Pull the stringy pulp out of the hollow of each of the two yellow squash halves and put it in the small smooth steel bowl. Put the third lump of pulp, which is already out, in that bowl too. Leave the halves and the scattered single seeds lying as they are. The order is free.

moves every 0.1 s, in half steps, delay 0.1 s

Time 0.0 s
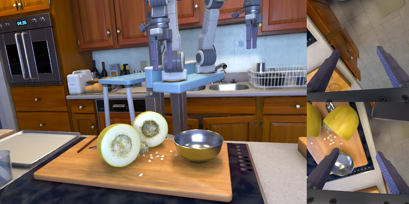C512 R510514456500600500564500577080e526427524 L618501508500600500564500577080e594430577

hold
R498502499500498500500 L492502497499498502500
R497504497500494500497 L481506493501496504493
R491508490501484498500 L456512482503490510500
R485514484501474498500 L431520468503486516493
R479520475501464496500 L403526456503480520500
R474524471501458496495 L385532447504476525494
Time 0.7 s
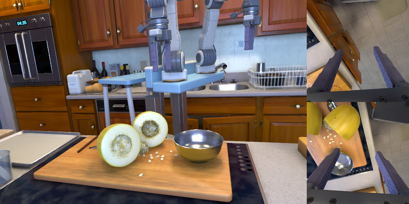C512 R508516454501600501556499583077e525427520 L611503505495600501560503580066e593431574

R473526469503454497500 L374534443505472527500
R471528468503452499500 L369536439504472529493
R471528468501450498500 L366536440504472531500
R471528470501450496495 L367536438504472531494
R471528468501452496500 L367536438505472532500
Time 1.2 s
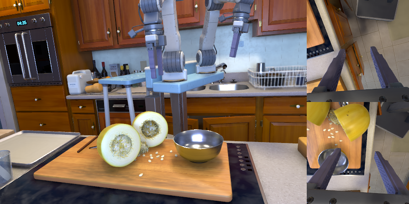C512 R503521448502600503527497596067e521429510 L586510494476597501543509590047e591435563

R471528468501452496500 L367536438505472532493
R471528468501452496500 L367536438504470529500
R471528468501450498496 L367534438504470529493
R471528470501450498500 L368534437504470529500
R471528468501450498497 L368534437504472531494
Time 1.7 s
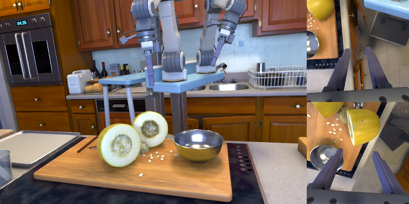C512 R497526442504600505494495600063e517432501 L559517482457590498522512597033e586441553

R471528470503450497500 L370534437504472531500
R471528468503452497500 L370532437504472531493
R471528468503452497500 L370532435504470531500
R471528468501452496495 L370532435504470531494
R471528470501450496500 L370534435504470531500
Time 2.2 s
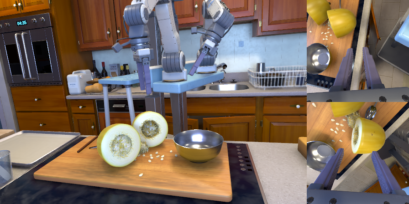C512 R491532436504600508461494592055e513437491 L533524469441580491500511599014e579449543

R471528470501450496500 L370534435504472529495
R471528468501450496500 L370534435504472529500
R471528468501452496496 L371532434504470529500
R472528471501454498500 L377530436504472529500
R474526473501456498500 L383528440502472529492
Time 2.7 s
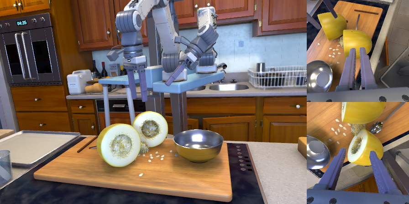C512 R486538430504599511433494574051e508442483 L507530457429567481479506598008e569461534

R477522477501462498500 L403524450502478524500
R483516481501472498500 L428518463502482518500
R490510488501482498500 L456512475
L477506487500494506500
hold
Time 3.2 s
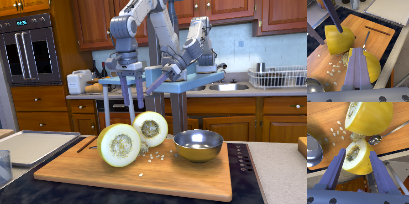C512 R482541426502599512418495557051e506446479 L491534448423558473466500594000e562470530

hold
hold
R500502500 L500500500
R500512500 L501508498
R502528501 L501518496
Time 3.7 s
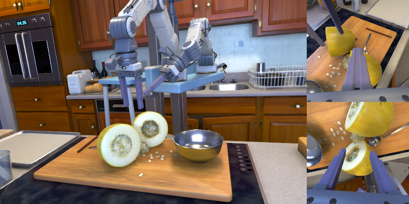C512 R482542425502599512418495557051e506446479 L490535448423557472466500594000e562471530

R502554501 L503534492
R504580501 L503546491
R503594503 L502554488
R504600506 L502554488
R503598510 L503548492
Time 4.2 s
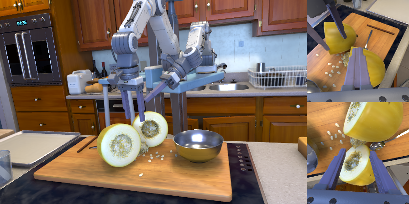C512 R482556426503599512418495557051e504451474 L490543446423557472466500594000e561477527

R502596511 L502536494
R502592511 L501528498
R500586511 L501522498
R501572509 L500514500
R501558509
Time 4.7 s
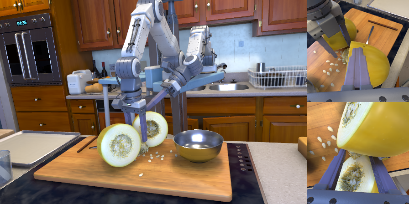C512 R483574428503599512418495557051e501459468 L491549445423557472466500594000e561480526

R502544507
R501534504
R501522503
hold
hold
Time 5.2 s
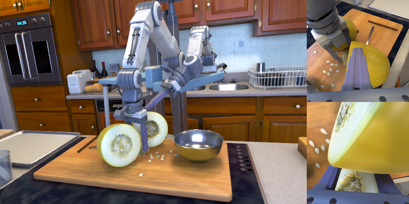C512 R483581429502599512418495557051e500462466 L491549445423557472466500594000e561480526

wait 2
L502508501
L502514501501500498500
L502520501
L501526503
L501528503
L501532503
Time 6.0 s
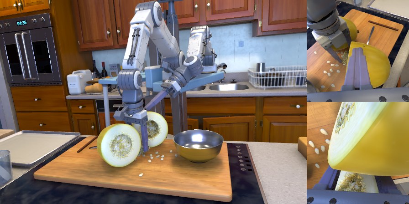C512 R483581429502599512418495556051e500462465 L491549445422556471466501594000e561481525

hold
L501534504
hold
hold
L502536507
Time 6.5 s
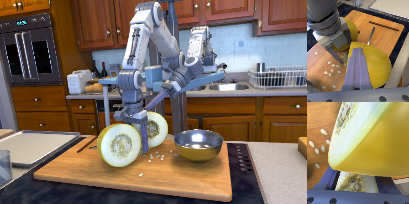C512 R483581428502599512417495556051e500462465 L491549444422555471466502594000e561481525

R501500503500502500460
R501500503501502503460
R504500501501502503463
hold
R504500501500500500500 L500534506
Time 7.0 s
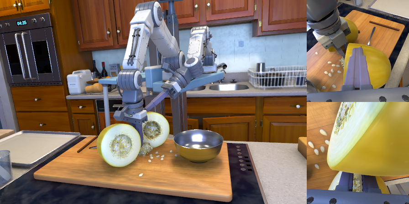C512 R482581428501599512418494557012e500462465 L491549444422555470466502594000e561481525

hold
L500536506
hold
hold
hold
R501500503 L509534505
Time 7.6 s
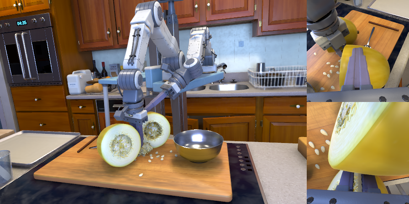C512 R483581428501599511418495557011e500462465 L490550445421555471466501594000e561482525

L509534505
L509536505
hold
hold
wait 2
R504496495
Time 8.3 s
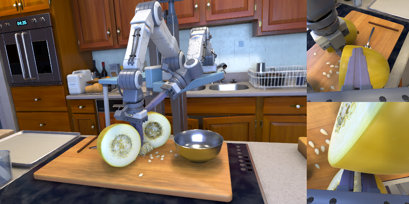C512 R483581429502599512418495557010e500462465 L490550445421554471466501594000e561482525

R509490488
R514486480
R517482472
R518482468
R518482468
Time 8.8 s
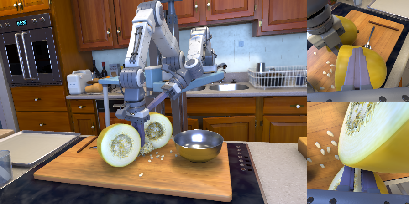C512 R485579425501599511418495557009e502462465 L491551445422555471466501594000e561482525

R517482470 L502534507
R519482465
R519484466 L502536507
R515486469
R510488478
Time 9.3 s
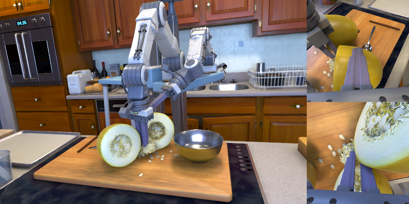C512 R488577419501599512418494557009e505463463 L491551444422555470465502594000e561482525

R507492488 L500536511
L500538511
hold
hold
hold
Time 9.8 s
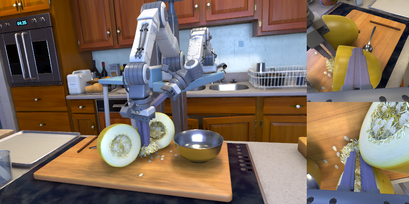C512 R489576418502599512418494557009e505464463 L490551444422554470466502594000e561483525

R501488496 L505538510507500494500
R504480495
R506472496
R508470496
R506476496
hold
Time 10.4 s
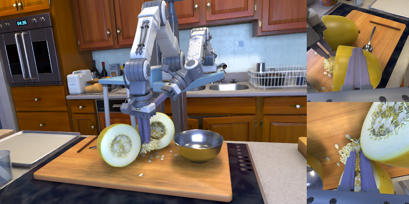C512 R490572418502599512418495557008e506461464 L490551444422554470466503594000e561482525

hold
R500500500
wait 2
R503490499500502500500 L505530510
R506474496500506500500 L505524510
R513446494502512501500 L510512512
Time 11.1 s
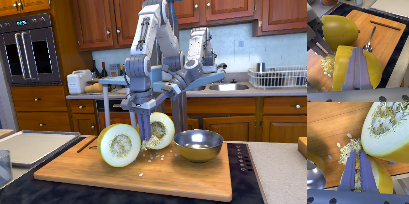C512 R491569417502599512418495558008e507460465 L490551444422555470465502594000e561482525

R522422491501522503500 L518496515
R543410488499544504500 L537474522
R566414488498568506500 L555450529
R584438490495590507500 L574430538
R596466495495604507500 L589428548
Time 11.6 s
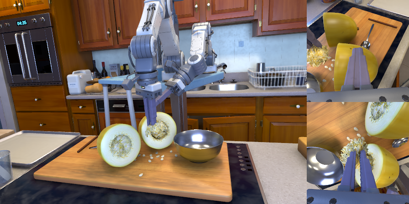C512 R500554415502599510441493581008e513452470 L498545448423557471465501594000e565473528

R603488497493612506500 L603436555
R605498498493616508500 L611444562
R605500498493618508500 L616450566
R603504497493618508500 L618452569
R597520497493618506500 L618452569
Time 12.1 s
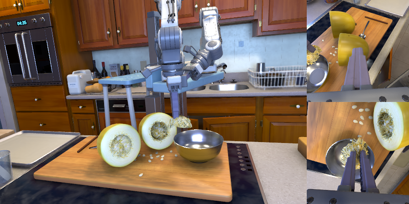C512 R520553414502600504515496599008e523448473 L520534460423557471465501594000e577455537

R586542497493614506500 L618452569
R563570497497602503500 L618454569
R541592498497586501500 L618454567
R522602499498568499500 L618454567
R511598500498550499500 L618454567
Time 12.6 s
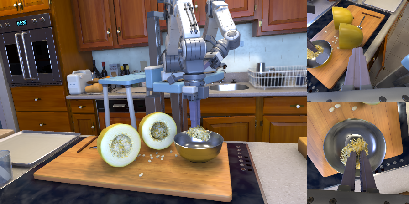C512 R532566414500600501573500569008e530453468 L543524473423557471465501594000e589443549

R504580499498532499500 L613456565
R502558501 L604460559
R499534502 L581468547
R499516502 L558478534
L533488521
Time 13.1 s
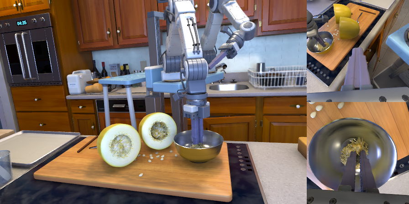C512 R533577414500600500582500558007e530458463 L562517483423557471465501594000e596437559

R500502500
hold
hold
hold
R500500500499500502534
hold
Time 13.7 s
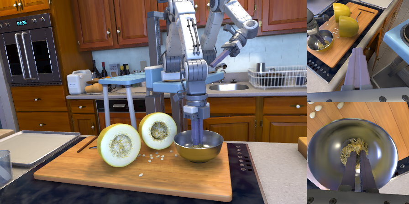C512 R533577414500600500582500558013e530459463 L564516484423557472466501594000e597437560

hold
hold
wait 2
R500494500
R500482500
R500460500
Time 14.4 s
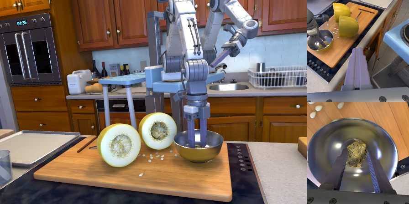C512 R533577414499600500582501558041e530458463 L564516484423557472466500594000e597437560

R500432500
R497418503500506500500
R493420506500518500500
R488430509501538498500
R485438507501562498500
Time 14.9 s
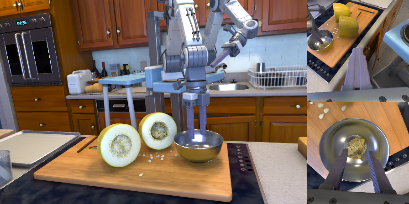C512 R532564414499600499584501554041e530451470 L564516484423557472466500594000e597437560

R479446510499588497500
R470454512499612497500
R462462518499626497500
R456468522499634497500
R451472524499638497500
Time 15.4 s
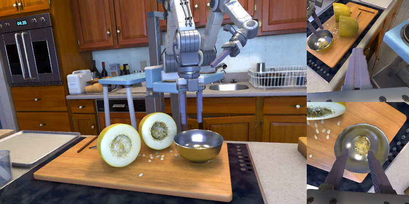C512 R527554416500600499600499490041e526445476 L564516484423557472466500594000e597437560

R450476526499638497500
R448476526498638495500
R448478526498638495500
R448478526498638495500
R448480526499638496500
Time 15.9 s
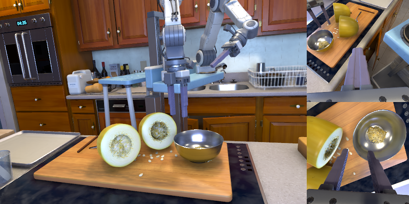C512 R517550421501600497551497414041e522441482 L564516484423557472466500594000e597437560

R452484527500638494500
R454486526498640493500
R459490525499640491500
R461490524499640491500
R468492522501632492500
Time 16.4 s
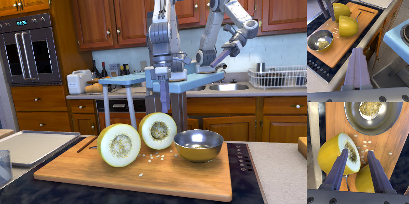C512 R508547426502600495460496409041e518438487 L564516484423557472466500594000e597437560

R474496518501620492500
R482498515500600494500
R485500512499576496500
R488500509501550498500
hold
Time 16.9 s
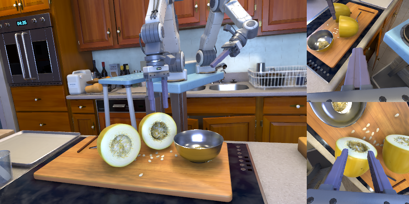C512 R503546430502600493409499458041e517437490 L564516484423557472466500594000e597437560

R497498503500512500500
hold
hold
hold
R501512498
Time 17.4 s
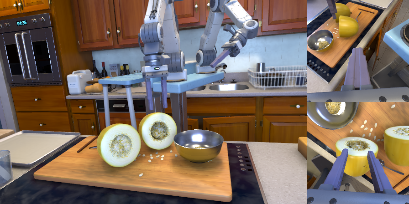C512 R502546430502600493406499466041e517437490 L564516484423557472466500594000e597437560

R501526496
R503554492500502500500
R502578488
R503596486500504500500
R504606484
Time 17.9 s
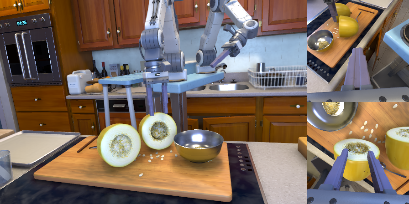C512 R503554429502600493406499467041e515441483 L564516484423557472466501594000e597437560

R506602485
R504592489500502500500
R501574496
R497556508
R493534519
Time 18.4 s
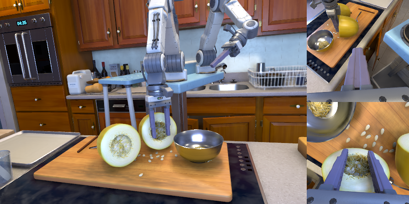C512 R503573427502600494405500468041e513450472 L564516484423557472466500594000e597437560

R490516526
R490506533
R489502534
R489500536
R489500536
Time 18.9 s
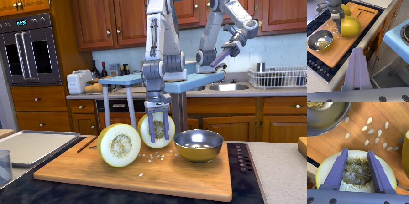C512 R502576432502600493405499468041e511449473 L564516484423557472466500594000e597437560

R489500536
R489500534
R488500532
R490498528
R493498519
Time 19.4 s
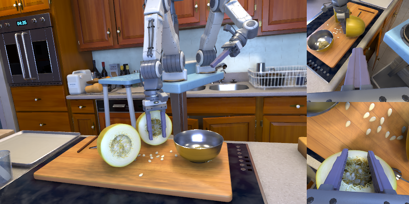C512 R499576438502600493405499468041e509447476 L564516484423557472466500594000e597437560

R496500511
hold
hold
hold
R500500500498500499500
R501502496494500498500
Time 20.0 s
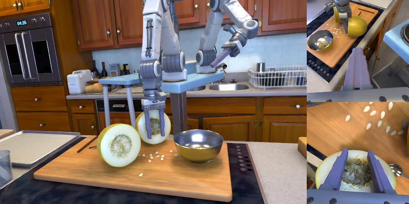C512 R499576440502600493405499468041e509447477 L564516484423557472466500594000e597437560

R503504491489502496500
R503504486483502494500
R500504487485502494500
R498502489486502497500
R498502493
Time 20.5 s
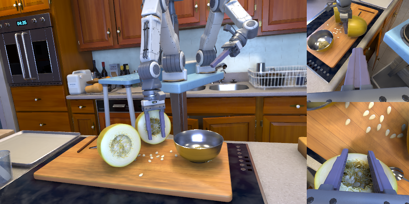C512 R499577438505599485405500469041e507447477 L564516484423557472466500594000e597437560

hold
hold
hold
hold
hold
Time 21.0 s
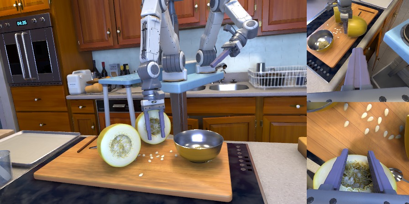C512 R499576438504599484405499470041e507447477 L564516484423557472466500594000e597437560

hold
R501506496
R501510496
R501510496497500497500
R501512496
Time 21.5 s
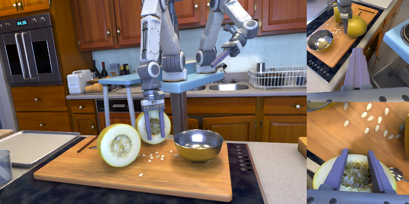C512 R499576438504599484405498469041e508447477 L564516485423557472466501594000e597437560

hold
R502510494
R503512491504502499500
R506512485512502502500
R506512477518502504500 L501498498
